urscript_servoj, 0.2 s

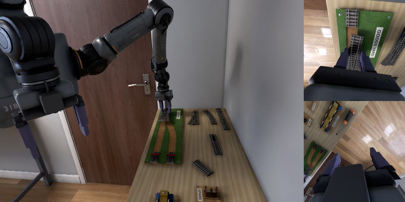R joints 156 2 -134 113 -27 48 -158, 392 -13 318, 0 0 -100, 0 -100 0, 94. L joints 139 48 103 118 35 6 45, 71 621 53, 6 0 -100, 86 50 6, 37. Torso joints 591. Base. Camera 783 -72 522, -71 59 -37, 66 74 -10
servoj([2.7306, 0.0300, -2.3390, 1.9768, -0.4719, 0.8329, -2.7496]) # right
rq_move(0) # right
servoj([2.4242, 0.8319, 1.7893, 2.0644, 0.6134, 0.1039, 0.7802]) # left
rq_move(155) # left
set_torso([0.591])
set_base([0.000, 0.000, 0.0000])

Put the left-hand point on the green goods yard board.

servoj([2.7309, 0.0291, -2.3391, 1.9761, -0.4724, 0.8334, -2.7499]) # right
servoj([2.4402, 0.8723, 1.7696, 2.0442, 0.6062, 0.0936, 0.8842]) # left
rq_move(162) # left
set_base([0.000, 0.000, 0.0002])
